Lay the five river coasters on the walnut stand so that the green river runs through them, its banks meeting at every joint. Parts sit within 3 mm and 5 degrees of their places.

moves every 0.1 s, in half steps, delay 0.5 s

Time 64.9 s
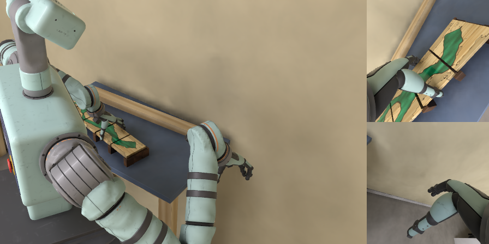C536 R539708471500600500590500544081t513490603i518589604m503590605e509709402 L437761583484598489425481436081t518484608i518387587m504387590e361680586

L502482501t501501500i500501500
L500472500t500502499
L490458499t498503497i500501501
L476446497t496508497i500502502m500501501
L447444496t498513497i500502502
L425450493502498499500t497518499i500502502m500501501
L432466491t499522496e520372502
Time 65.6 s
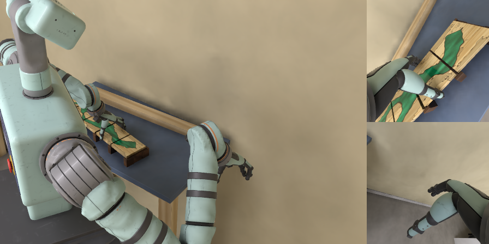C536 R539708471500600500590500544081t513490603i518589604m503590605e509709402 L437760583484598489425481436081t518487608i518387587m504387590e361679586

L449480490498500501500t498526490m500501500e523412498
L459488491498502501500t497524485e467478476
L460490493t499516488e410528450
L452486495t500508493e381554421
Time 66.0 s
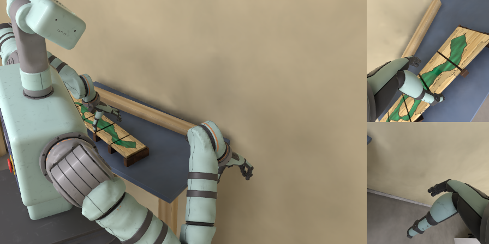C536 R539708471499600500590501545081t513490603i518589604m503590605e509709402 L431750583485598489425481436081t515494605i518388588m504388590e359662588

L441484494t500503497e370582385
L444484493e387588371
L458488492t500501499e433568398
L474492495e465544432
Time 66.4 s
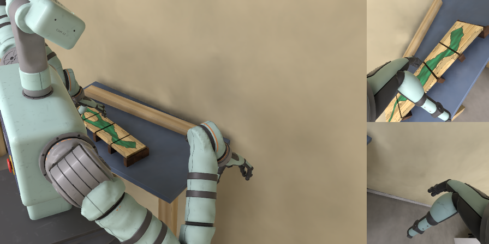C536 R539708471499600500590501544081t513490603i518589604m503590605e508709402 L420745581485598489425481436081t513523597i518390589m504389591e358645585

L490496499e483520466
L500498500
hold
hold
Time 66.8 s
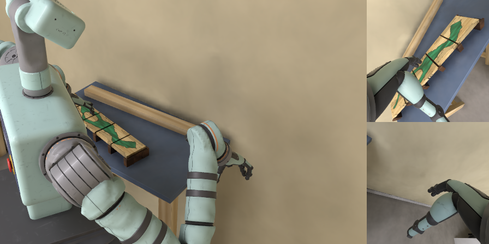C536 R538708471500600500590500544081t513490603i518589604m503590605e509709402 L408742581485598489425482436081t513531589i518390589m504389591e332660563

hold
hold
hold
hold
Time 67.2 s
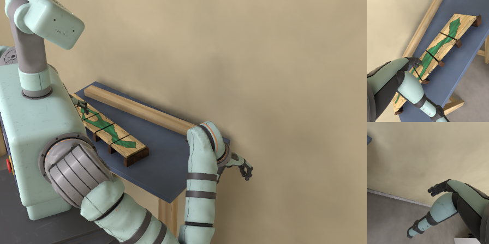C536 R538708471499600500590500544081t513490603i518589604m503590605e508709402 L405741580485598489425482436081t513531589i518390589m504389591e327666553

hold
hold
hold
hold
